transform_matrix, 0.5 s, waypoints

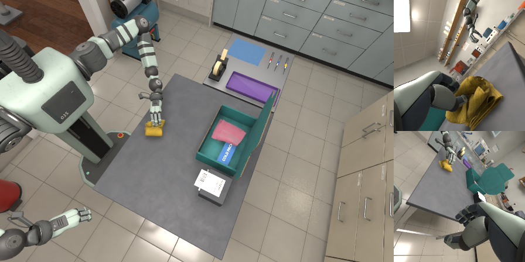R 422 -299 155, 0 1 -100, 42 91 1, 40, tips 13 13 104, 17 66 105, 3 65 105, -10 66 102. L 378 188 41, 39 -54 -74, -44 60 -67, 3, tips 14 -34 103, 17 -50 105, 4 -49 105, -11 -45 102. Base. Camera 758 -142 929, -18 41 -89, 86 50 5
right matrix: -0.907 0.421 0.001 0.422 0.421 0.907 0.006 -0.299 0.002 0.006 -1.000 0.155; gripper: 0.040; thumb: 0.013 0.013 0.104; index: 0.017 0.066 0.105; middle: 0.003 0.065 0.105; ring: -0.010 0.066 0.102
left matrix: -0.807 -0.441 0.393 0.378 -0.591 0.598 -0.541 0.188 0.003 -0.669 -0.743 0.041; gripper: 0.003; thumb: 0.014 -0.034 0.103; index: 0.017 -0.050 0.105; middle: 0.004 -0.049 0.105; ring: -0.011 -0.045 0.102
base: 0.000 0.000 0.000

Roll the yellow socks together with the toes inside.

right matrix: -0.907 0.421 0.002 0.422 0.421 0.907 0.007 -0.299 0.002 0.007 -1.000 0.155
left matrix: -0.807 -0.441 0.393 0.377 -0.591 0.598 -0.542 0.190 0.004 -0.669 -0.743 0.047; gripper: 0.014; thumb: 0.013 -0.024 0.105; index: 0.018 -0.053 0.105; middle: 0.003 -0.053 0.105; ring: -0.010 -0.054 0.102
